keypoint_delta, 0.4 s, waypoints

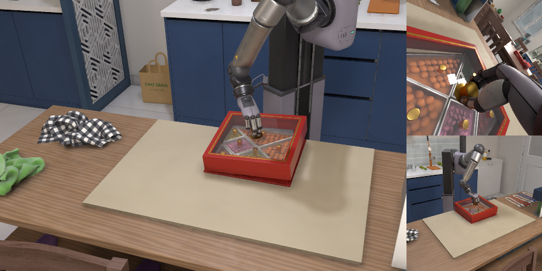R 123 746 1265, 9 99 -4, 15 -6 -99, 17, tips 12 22 104, 20 53 106, 5 49 106, -8 36 47. Base. Camera 852, -3 51 86, 100 6 0

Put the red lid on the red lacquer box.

R511505506487501478482502507t501513497i499492498m500494498r500499501 B500500500
